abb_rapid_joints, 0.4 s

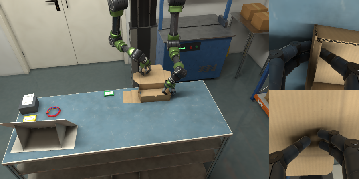R joints -24 -21 125 39 -90 122, 270 -50 906, -14 0 -99, -1 -100 0, 13, tips 0 -15 146, 12 14 147, -12 15 147. L joints -6 4 89 40 -88 96, 483 107 829, 0 0 -100, -1 -100 0, 10, tips 0 15 143, 12 -11 143, -12 -12 144. Torso joints 705. Base. Camera 1649 -311 2055, -72 9 -69, 15 99 -3
T_ROB_R: MoveAbsJ [-24.4,-21.4,124.7,39.0,-90.2,122.3], vmax, fine, tool0;
T_ROB_R: g_MoveTo 12.5;
T_ROB_R: Set_thumb [0.0,-15.1,145.7];
T_ROB_R: Set_index [11.5,14.3,146.7];
T_ROB_R: Set_middle [-11.5,14.7,146.8];
T_ROB_L: MoveAbsJ [-6.2,3.6,88.9,39.6,-88.3,95.7], vmax, fine, tool0;
T_ROB_L: g_MoveTo 9.5;
T_ROB_L: Set_thumb [0.0,14.9,143.1];
T_ROB_L: Set_index [11.5,-11.1,143.5];
T_ROB_L: Set_middle [-11.5,-12.4,143.8];
Set_torso [705.5];
Set_base [0.0,0.0,0.0];

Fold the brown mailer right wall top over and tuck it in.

T_ROB_R: MoveAbsJ [-21.7,-16.0,126.7,45.2,-86.3,125.4], vmax, fine, tool0;
T_ROB_R: g_MoveTo 12.8;
T_ROB_R: Set_thumb [0.0,-15.3,145.8];
T_ROB_R: Set_index [11.5,15.1,147.0];
T_ROB_R: Set_middle [-11.5,14.8,147.6];
T_ROB_L: MoveAbsJ [-6.1,3.5,89.0,39.8,-88.1,95.7], vmax, fine, tool0;
T_ROB_L: g_MoveTo 0.0;
T_ROB_L: Set_thumb [0.0,-10.0,129.3];
T_ROB_L: Set_index [11.5,1.2,138.6];
T_ROB_L: Set_middle [-11.5,5.2,136.3];
Set_base [0.0,-0.1,0.0];
